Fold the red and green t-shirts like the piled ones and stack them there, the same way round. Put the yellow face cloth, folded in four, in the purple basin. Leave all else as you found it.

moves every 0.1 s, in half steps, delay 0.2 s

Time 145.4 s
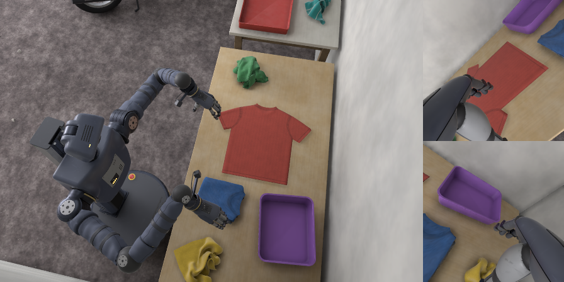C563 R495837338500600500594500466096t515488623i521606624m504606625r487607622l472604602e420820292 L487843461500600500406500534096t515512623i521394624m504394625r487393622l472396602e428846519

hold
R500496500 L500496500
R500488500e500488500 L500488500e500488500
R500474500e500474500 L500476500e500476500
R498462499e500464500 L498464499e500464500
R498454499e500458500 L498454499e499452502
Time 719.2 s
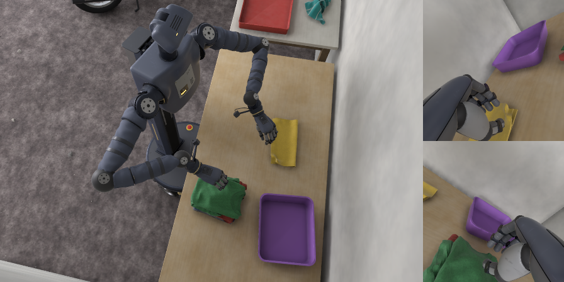C563 R500852378529595489589469467020t515529624i521565626m504565625r487564621l473566609e393799362 L558869435515594469450534580021t515471624i521435625m504435625r488436622l472433610e556828551

L501500503 B500500462
B500500476
R503500502 L502500504
hold
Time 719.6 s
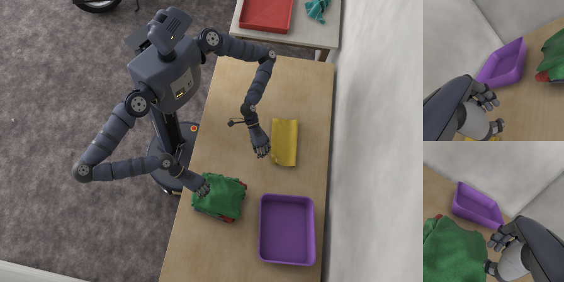C563 R484852371527595485584469455020t515529624i521565626m504565625r487564621l473566609e373799371 L549869420511594468461534585021t515471624i521435625m504435625r488436622l472433610e564828533

hold
hold
hold
R500500500
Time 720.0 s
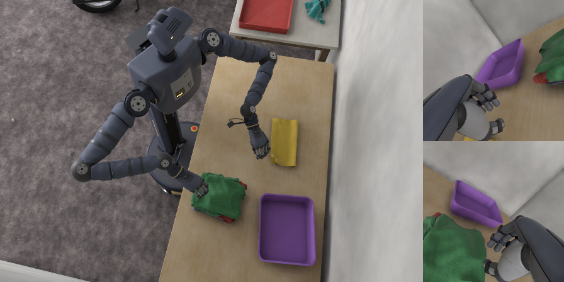C563 R483852370527595485583469454020t515529624i521565626m504565625r487564621l473566609e371799372 L548869419511594467462534586021t515471624i521435625m504435625r488436622l472433610e564828531

hold
hold
hold
hold
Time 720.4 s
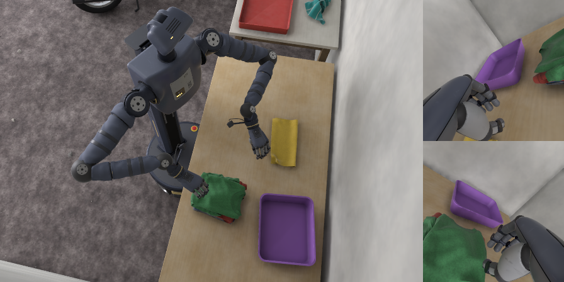C563 R483852370527595485583469454020t515529624i521565626m504565625r487564621l473566609e371799372 L548869419511594467462534586021t515471624i521435625m504435625r488436622l472433610e564828531

L510500499502502501500t500505500i500495500m500495500r500495500l500495500
L522500499504506500500
L536502498507510500500
L543506498508512502500i500499500
L553508496511514502500
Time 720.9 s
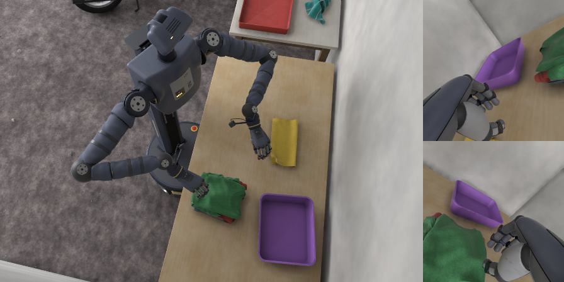C563 R483852370527595485583469454020t515529624i521565626m504565625r487564621l473566609e371799372 L550869419510594468463533587025t515473624i521433625m504433625r488433622l472431610e565826531

L558510497512518503500
L555512497515520502500
L554514499515520502500
L550518497513520501500
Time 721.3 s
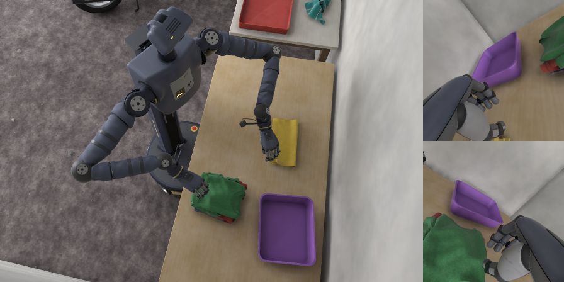C563 R483852371527595485583469454020t515529624i521565626m504565625r487564621l473566609e371799372 L560871418507596474472527592030t515476624i521431625m504430625r488431622l472429610e569818531

L548520498513518501500
L542520499515518502500e510462464
L539522500517520503500
L537528501516522500500
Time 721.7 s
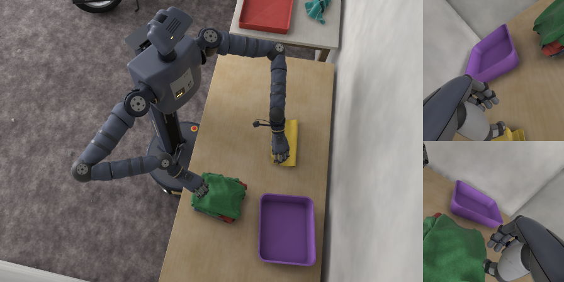C563 R483852370527595485583469454020t515529624i521565626m504565625r487564621l473566609e371799372 L571875418502599484486516598030t515476624i521431625m504430625r488431622l472429610e572809526

L532532500516522500500
L528532500516520500500
L521532501514516499500
L513526501511512497500
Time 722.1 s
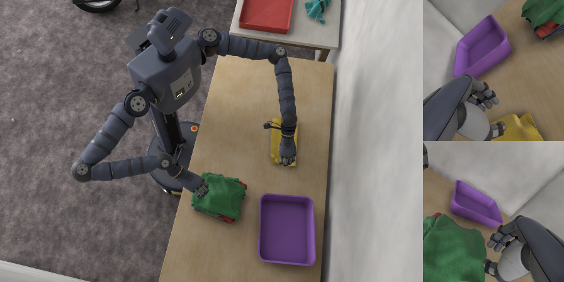C563 R483852370527595485583469454020t515529624i521565626m504565625r487564621l473566609e371799372 L580881418500600498503502600030t515476624i521431625m504430625r488431622l472429610e572807517

L508518502508510498500
L503508502
hold
hold
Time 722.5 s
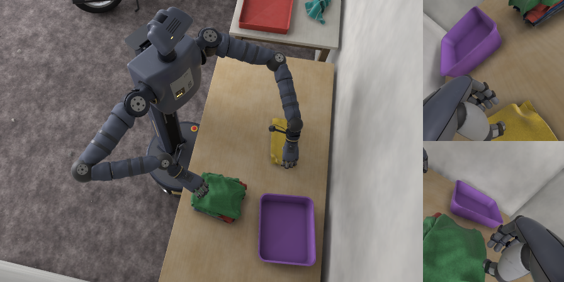C563 R483852370527595485583469454020t515529624i521565626m504565625r487564621l473566609e371799372 L584887419501600507513493599030t515476624i521431625m504430625r488431622l472429610e570810511

L500502500
L501506498
L499512497
L499516497
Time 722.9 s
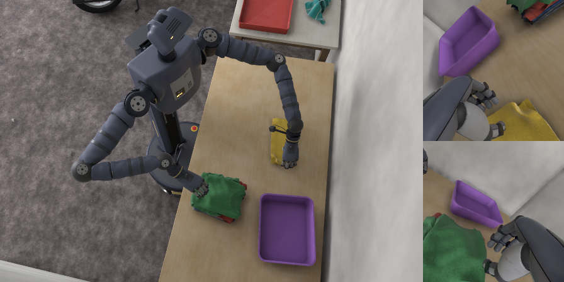C563 R483852371527595485583469454020t515529624i521565626m504565625r487564621l473566609e371799372 L584888419501600507513493599030t515476624i521431625m504430625r488431622l472429610e570810511

L498520499
L497520498
L498518496
L499516497
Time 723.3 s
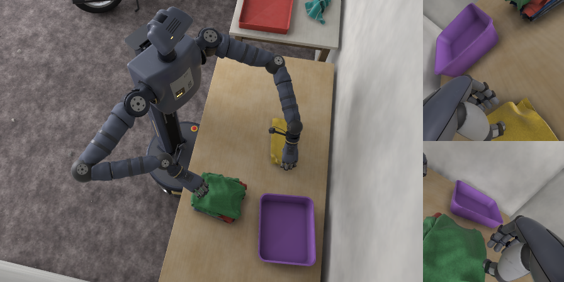C563 R483852370527595485583469454020t515529624i521565626m504565625r487564621l473566609e371799372 L584891418501600507513493599030t515476624i521431625m504430625r488431622l472429610e569813510

L498514499
L500510500
L500504500
hold
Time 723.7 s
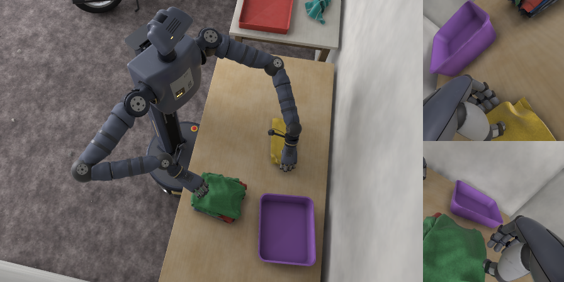C563 R483852370527595485583469454020t515529624i521565626m504565625r487564621l473566609e371799372 L583895418501600507513493599030t515476624i521431625m504430625r488431622l472429610e568815508

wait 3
L500502500
L500504500
L500504500
L500504500
